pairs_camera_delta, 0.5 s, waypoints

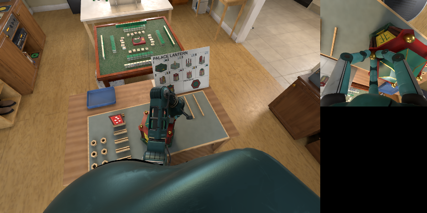R 68 61 795, 0 54 84, -96 22 -14, 11, tips 0 -17 152, 12 7 151, -9 5 151. Base. Head -37 57. Camera 893, 0 -54 -84

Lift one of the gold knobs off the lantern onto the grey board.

position x=+0 y=-5 z=-7 rotation rx=+0.1 ry=-0.2 rz=+0.1 grip=-11 thumb thumb_x=+0 thumb_y=+15 thumb_z=-7 index index_x=-18 index_y=-11 index_z=-11 middle middle_x=+15 middle_y=-9 middle_z=-9 | base forward=+0 left=+0 turn_left=+0.0
